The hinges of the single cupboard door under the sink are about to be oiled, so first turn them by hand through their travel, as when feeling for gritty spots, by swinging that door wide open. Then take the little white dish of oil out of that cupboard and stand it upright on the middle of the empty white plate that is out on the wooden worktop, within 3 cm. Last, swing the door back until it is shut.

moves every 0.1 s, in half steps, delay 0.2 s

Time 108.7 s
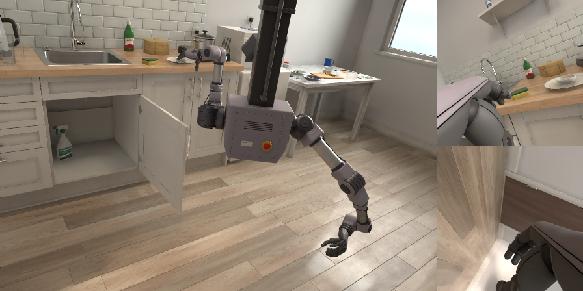C525 R662767546406528482520505402034t515522624i523571625m505572626r487572622l467572609e674678559 L468597727474580554576551460096t515512623i526394624m505394625r484394622l461401605e510649686

L500500500
hold
hold
hold
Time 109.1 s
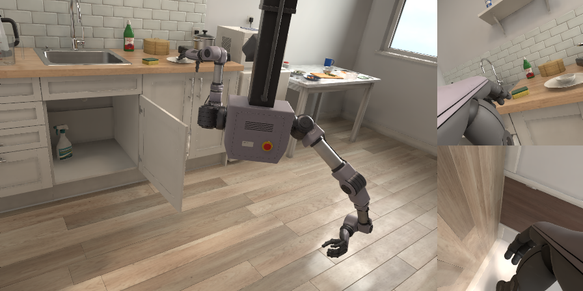C525 R663767545406528482520505402034t515522624i523571625m505572626r487572622l467572609e674678559 L468597726474580554576551460096t515512623i526394624m505394625r484394622l461401605e510649686

hold
hold
hold
hold
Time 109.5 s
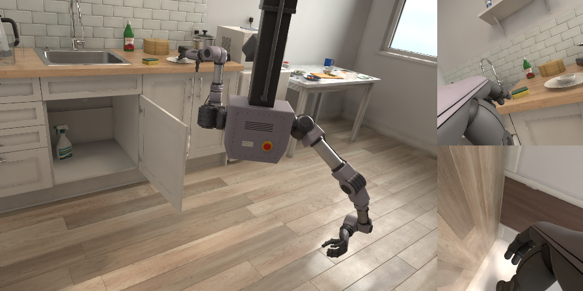C525 R663767545406528482520505402034t515522624i523571625m505572626r487572622l467572609e674678559 L469597726474581553576551460096t515512623i526394624m505394625r484394622l461401605e510649686

hold
hold
hold
hold
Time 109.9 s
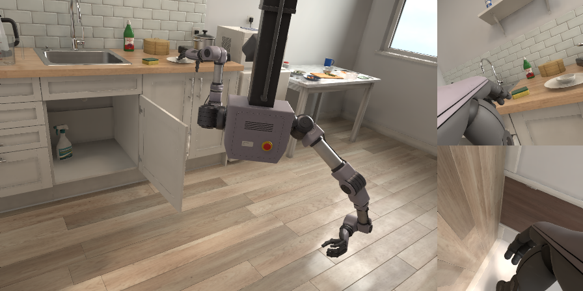C525 R663767545406528482520505402034t515522624i523571625m505572626r487572622l467572609e674678559 L468597726474581553576551460096t515512623i526394624m505394625r484394622l461401605e510649686

hold
hold
L499510502499496497500
L495524504499490495500
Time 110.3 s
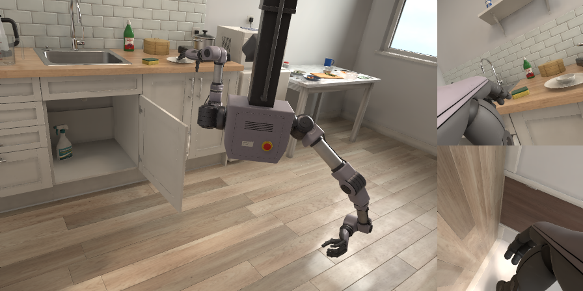C525 R663767545406528482520505402034t515522624i523571625m505572626r487572622l467572609e674678559 L468597726474580554576551460096t515512623i526394624m505394625r484394622l461401605e510649686

L491548507499482490500
L486570508496474486500
L483594506497464485500
L482608503499456486500
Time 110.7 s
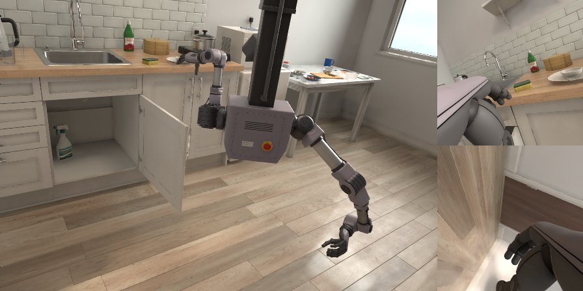C525 R663767545406528482520505402034t515522624i523571625m505572626r487572622l467572609e674678559 L467607727474583549584544470096t515512623i526394624m505394625r484394622l461401605e510656684

L482616499502450489500
L482614494506446494500
L483608490508448502500
L483600485511452509500
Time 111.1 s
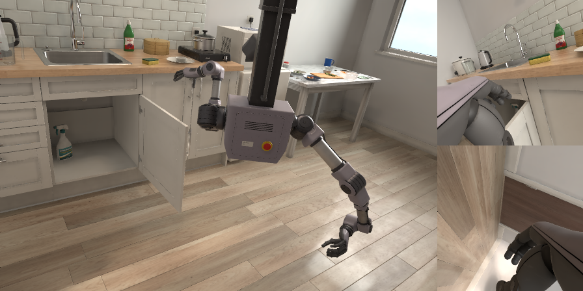C525 R663767545406528482520505402034t515522624i523571625m505572626r487572622l467572609e674678559 L462631726464585539593537504096t515512623i526394624m505394625r484394622l461401605e510674677

L482596483512456514500
L486594480512458519500
L495596481515464523500
L504600481514472527500
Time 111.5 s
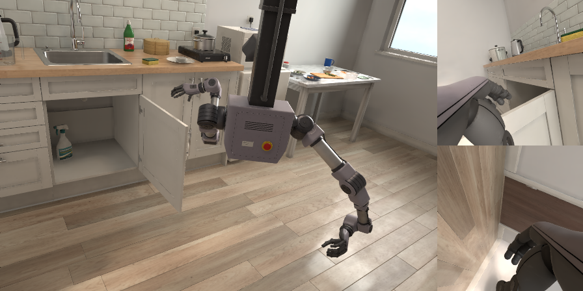C525 R663767545406528482520505402034t515522624i523571625m505572626r487572622l467572609e674678559 L458652722444577531581544538096t515512623i526394624m505394625r484394622l461401605e509689666

L512600479512480530500
L513592478512484530500
L496572472513486529500
L473548468513488529500
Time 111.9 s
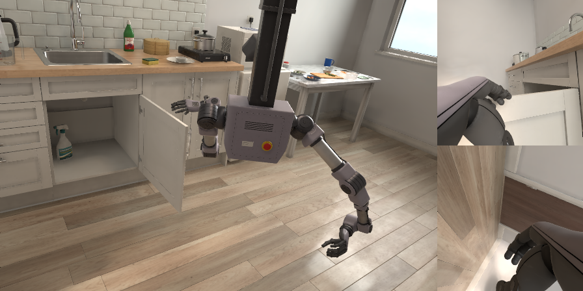C525 R663767545406528482520505402034t515522624i523571625m505572626r487572622l467572609e674678559 L459673718424559527562555556096t515512623i526394624m505394625r484394622l461401605e511702651

L447522464513486526500
L433508460510484522500
L422502459508484521500
L415504459507486520500
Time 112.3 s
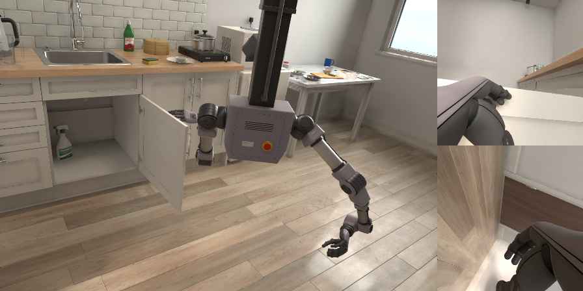C525 R663767545406528482520505402034t515522624i523571625m505572626r487572622l467572609e674678559 L449679709411539522543561567096t515512623i526394624m505394625r484396622l461401605e501708642

L403506457505486519500r500496499
L400506457501486519500
L397504462499488518500
L397504470498492515500r500500499
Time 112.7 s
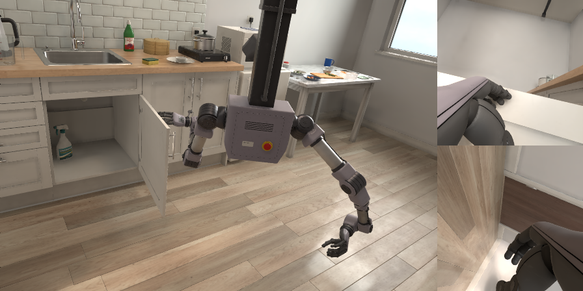C525 R663767545406528482520505402034t515522624i523571625m505572626r487572622l467572609e674678559 L429679700404525513526563573096t515512623i526394624m505394625r484393622l461401605e481708636

L398504477497494510500r500501500
L396506480496496507500
L393504485494500506500
L393502493492504502500
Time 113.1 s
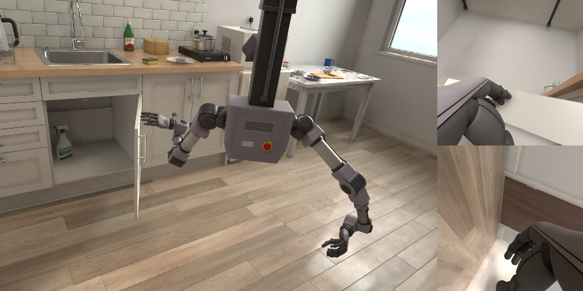C525 R663767545406528482520505402034t515522624i523571625m505572626r487572622l467572609e674678559 L405680695402516508517567572096t515512623i526394624m505394625r484394621l461401605e463703630

L391502501492508498500
L391502508494512494500
L395500517493518491500
L394498526493522489500
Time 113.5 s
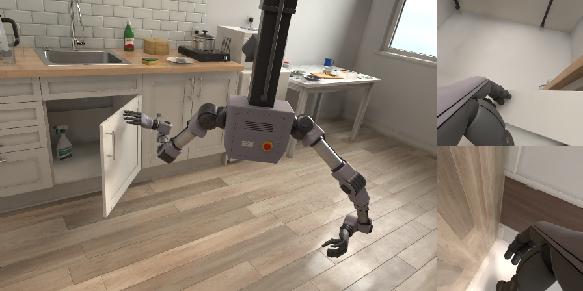C525 R663767545406528482520505402034t515522624i523571625m505572626r487572622l467572609e674678559 L381680694402516512520571568096t515512623i526394624m505394625r484394622l461401605e451696627

L396498534495526485500
L401496542496530484500
L412494548497536482500
L420492553496540479500
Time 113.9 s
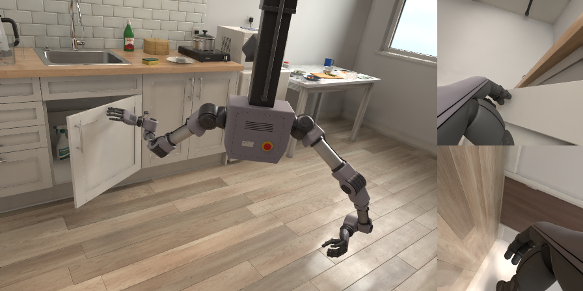C525 R663767545406528482520505402034t515522624i523571625m505572626r487572622l467572609e674678559 L359680702408526529538571560096t515512623i526394624m505394625r484394622l461401605e443688628

L437492551499538478500
L449492547502536480500
L459494543501534482500
L470494536501532487500
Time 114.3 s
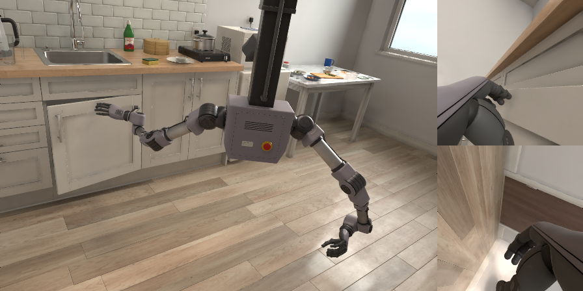C525 R663767545406528482520505402034t515522624i523571625m505572626r487572622l467572609e674678559 L344679713424539552563563545096t515512623i526394624m505394625r484394622l461401605e436680629

L480496526502524489500
L489496519501518491500
L495498513500512496500
L498498508499508497500
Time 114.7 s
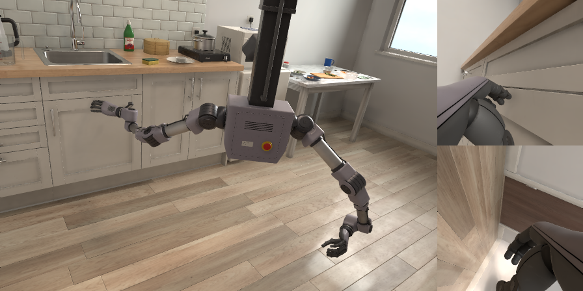C525 R662767545406528482520505402034t515522624i523571625m505572626r487572622l467572609e674678559 L339678719438544565575557533096t515512623i526394624m505394625r484394622l461401605e434676630

L500500504
hold
hold
hold
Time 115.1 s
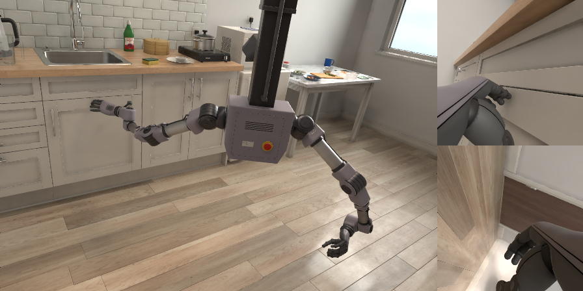C525 R663767545406528482520505402034t515522624i523571625m505572626r487572622l467572609e674678559 L339678719440545567577556531096t515512623i526394624m505394625r484394622l461401605e433675630

L503500502503498502500i500501500
L509500496506492506500
L522502478510482511500
L533506459515474514500
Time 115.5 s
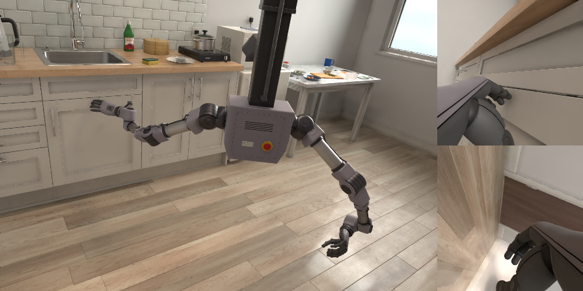C525 R662767545406528482520505402034t515522624i523571625m505572626r487572622l467572609e674678559 L340678719438542566575557534096t515512623i526395624m505394625r484394622l461401605e434676630

L539508449518470517500
L536506451518470517500
L527504465513476513500
L516502481509486508500
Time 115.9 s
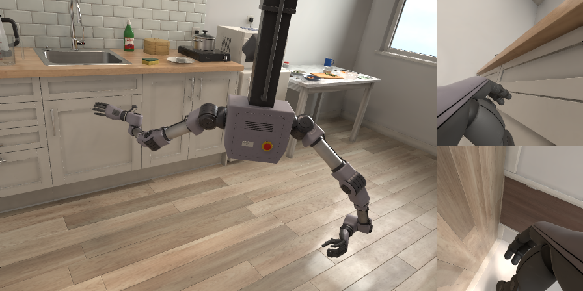C525 R663767545406528482520505402034t515522624i523571625m505572626r487572622l467572609e674678559 L346678709421526555559559555096t515512623i526395624m505394625r484394622l461401605e436682626

L507500492
L502500497502498501500
hold
hold
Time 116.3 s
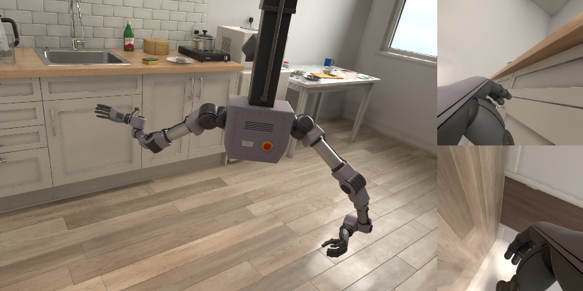C525 R663767545406528482520505402034t515522624i523571625m505572626r487572622l467572609e674678559 L349678706417521551553559561096t515512623i526395624m505394625r484394622l461401605e437683626

hold
hold
hold
hold
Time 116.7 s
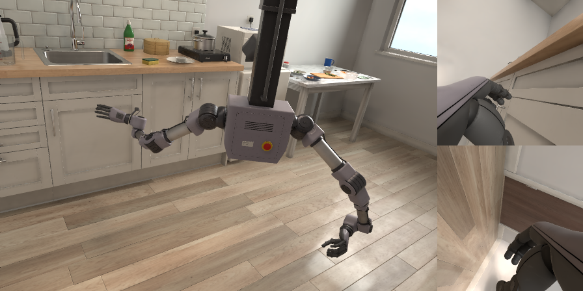C525 R663767545406528482520505402034t515522624i523571625m505572626r487572622l467572609e674678559 L349678706417521551553559562096t515512623i526395624m505394625r484394622l461401605e437683626

hold
hold
hold
hold
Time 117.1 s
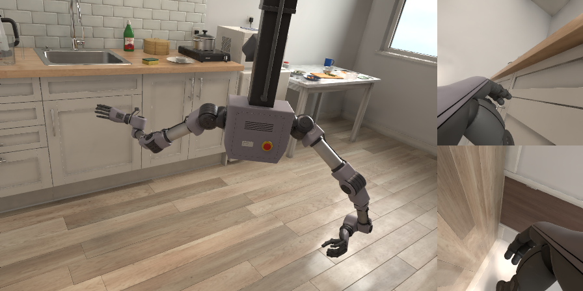C525 R663767545406528482520505402034t515522624i523571625m505572626r487572622l467572609e674678559 L349678706417521551553559562096t515512623i526395624m505394625r484394622l461401605e437683626

hold
hold
hold
hold
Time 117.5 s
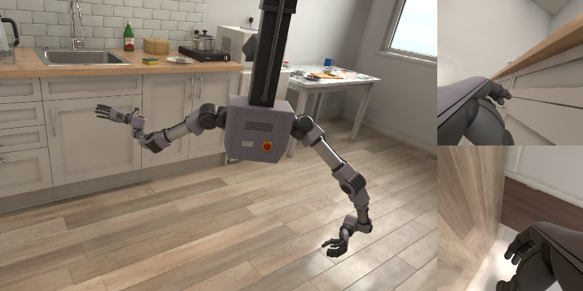C525 R663767545406528482520505402034t515522624i523571625m505572626r487572622l467572609e674678559 L349678706417521551553559562096t515512623i526395624m505394625r484394622l461401605e437683626

hold
hold
hold
hold
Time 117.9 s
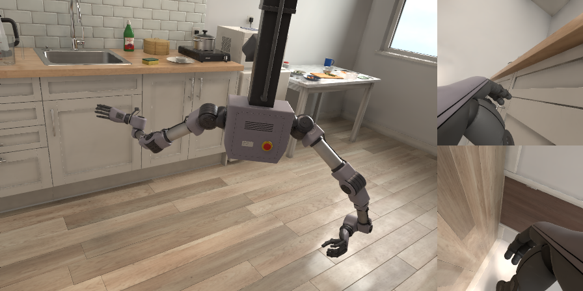C525 R663767545406528482520505402034t515522624i523571625m505572626r487572622l467572609e674678559 L349678706417521551553559562096t515512623i526395624m505394625r484394622l461401605e437683626

done
